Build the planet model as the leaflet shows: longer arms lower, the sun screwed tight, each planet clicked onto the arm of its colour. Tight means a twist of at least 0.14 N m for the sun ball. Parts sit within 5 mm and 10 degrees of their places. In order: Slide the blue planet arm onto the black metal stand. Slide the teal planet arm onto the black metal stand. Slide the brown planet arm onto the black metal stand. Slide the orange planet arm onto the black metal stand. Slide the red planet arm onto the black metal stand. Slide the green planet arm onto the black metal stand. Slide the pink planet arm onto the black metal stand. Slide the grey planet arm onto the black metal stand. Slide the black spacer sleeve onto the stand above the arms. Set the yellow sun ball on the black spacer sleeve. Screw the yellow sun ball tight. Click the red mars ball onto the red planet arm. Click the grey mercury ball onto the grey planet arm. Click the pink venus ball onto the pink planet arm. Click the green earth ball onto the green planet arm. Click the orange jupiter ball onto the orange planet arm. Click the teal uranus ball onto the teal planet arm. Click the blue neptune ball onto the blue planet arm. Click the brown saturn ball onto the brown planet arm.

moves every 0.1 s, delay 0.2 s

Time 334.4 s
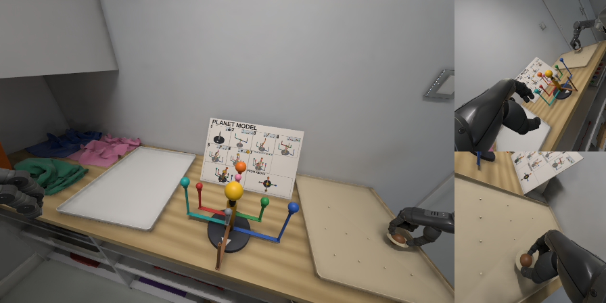C533 R651617317500600500440500580016t515524625i515565626m507545562r490543556l478542550e629591238 L433551278530591529434542438042t515482624i524425625m506425625r490460566l478461559e369571206 E477523

R495460499e505487506
R487455498500498500500e505487507
R477458497500496500500e504489505
R466466495500494500500
R459475493500493500500
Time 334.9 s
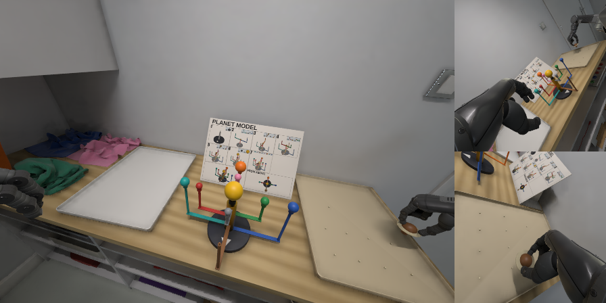C533 R647599316500600500439500579016t515524625i515565626m507545562r490543556l478542550e631586240 L433551278530591529434542438042t515482624i524425625m506425625r490460566l478461559e369571206 E477523

R453483492500492501500
R451487492500492501500e500499492
R451490492499492501500e502493489
R451490492499492501500e501496493
R451490492500492501500e500500499
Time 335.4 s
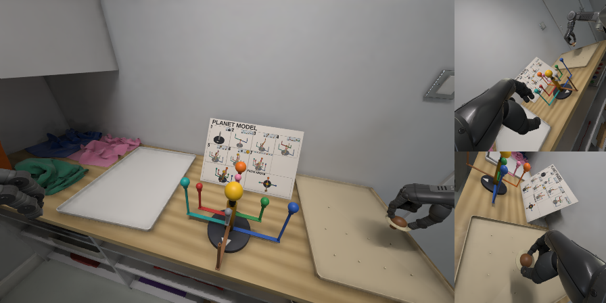C533 R626589313501600501430500571016t515524625i515565626m507545562r490543556l478542550e631586239 L433551278530591529434542438042t515482624i524425625m506425625r490460566l478461559e369571206 E477523

R451489493500492501500e500501503
R452491492500492501500e501498504
R451490493500492501500
R451490492500492501500
R451489493500492501500
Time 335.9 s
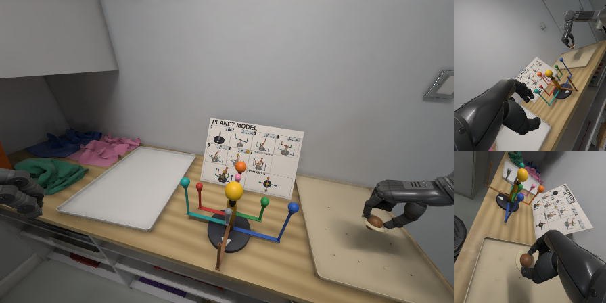C533 R602584309500600500420500561016t515524625i515565626m507545562r490543556l478542550e632584238 L433551278530591529434542438042t515482624i524425625m506425625r490460566l478461559e369571206 E477523

R451490492500492501500
R451490492500492501500
R451489492500492502500
R452489493500491501500
R453490492500491501500
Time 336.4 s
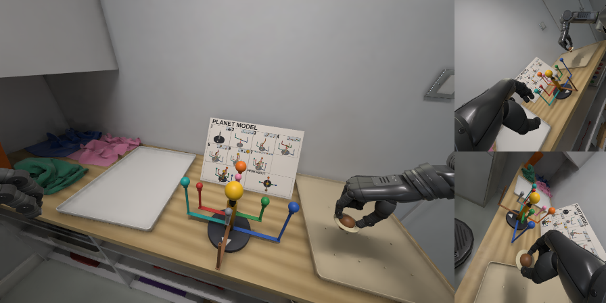C533 R577579305499600500413499549016t515524625i515565626m507545562r490543556l478542550e633581245 L433551278530591529434542438042t515482624i524425625m506425625r490460566l478461559e369571206 E477523

R452490492500492501500
R452490492500492501500
R451489492500492501500
R451489492500492501500
R451490492500492501500
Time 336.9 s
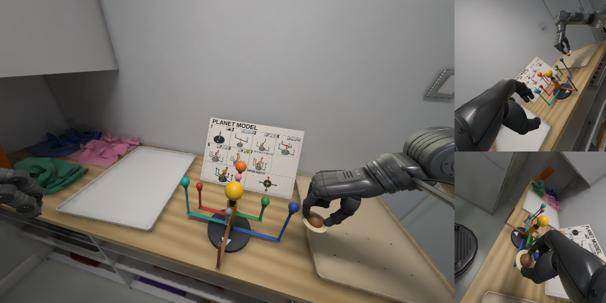C533 R554575301499600500407499535016t515524625i515565626m507545562r490543556l478542550e633571260 L433551278530591529434542438042t515482624i524425625m506425625r490460566l478461559e369571206 E477523

R452490492500492501500
R452490492500492502500
R452489492500492502500
R452489492500492501500e470465539
R451489493500492501500e465465538
